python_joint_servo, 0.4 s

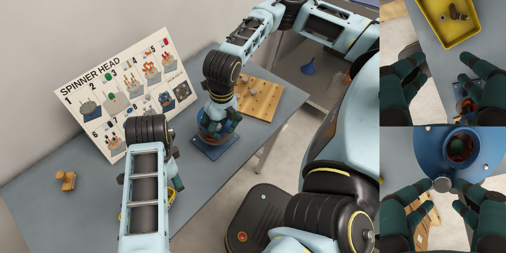R joints 95 10 -89 102 100 -88 -154, 352 56 162, -7 4 -100, -43 -90 0, 28, tips 19 -22 131, 19 22 131, -19 22 131, -19 -22 131. L joints 128 72 -122 125 -79 87 25, 386 275 175, 0 0 -100, 91 -42 0, 46, tips 19 31 131, 19 -31 131, -19 -32 131, -19 31 131. Torso joints 663. Base. Camera 184 406 739, 36 -44 -82, -82 -57 -5
right.servo_j([1.665, 0.183, -1.560, 1.773, 1.737, -1.539, -2.683])
right.gripper.move(0.028)
right.move_thumb(0.019, -0.022, 0.131)
right.move_index(0.019, 0.022, 0.131)
right.move_middle(-0.019, 0.022, 0.131)
right.move_ring(-0.019, -0.022, 0.131)
left.servo_j([2.236, 1.251, -2.136, 2.184, -1.372, 1.514, 0.439])
left.gripper.move(0.046)
left.move_thumb(0.019, 0.031, 0.131)
left.move_index(0.019, -0.031, 0.131)
left.move_middle(-0.019, -0.032, 0.131)
left.move_ring(-0.019, 0.031, 0.131)
torso.move(0.663)
base.move(0.000, 0.000, 0.000)

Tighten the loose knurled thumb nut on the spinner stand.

right.servo_j([1.669, 0.182, -1.564, 1.773, 1.735, -1.526, -2.538])
right.gripper.move(0.007)
right.move_thumb(0.019, -0.010, 0.127)
right.move_index(0.019, 0.006, 0.125)
right.move_middle(-0.019, 0.006, 0.125)
right.move_ring(-0.019, -0.005, 0.125)
left.move_thumb(0.019, 0.031, 0.130)
left.move_index(0.019, -0.032, 0.131)
left.move_ring(-0.019, 0.032, 0.131)
